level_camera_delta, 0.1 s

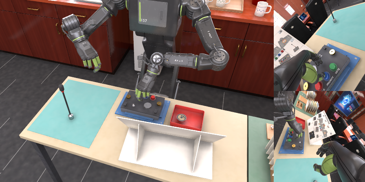R -225 705 905, 0 100 0, 66 0 -75, 31, tips 15 24 124, 24 70 125, 6 70 125, -10 40 66, -21 40 59. L 14 914 908, 0 100 0, 63 0 78, 30, tips 15 -25 124, 24 -69 126, 7 -70 126, -10 -40 66, -21 -39 59. Base. Camera 1789, -1 69 72, 100 2 0

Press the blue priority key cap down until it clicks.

R500500499500500500500t500500500i500499500m500499500l499500499 L501505500500500500501t500501500i500500500m500501499r500500500l500500500 B500500500
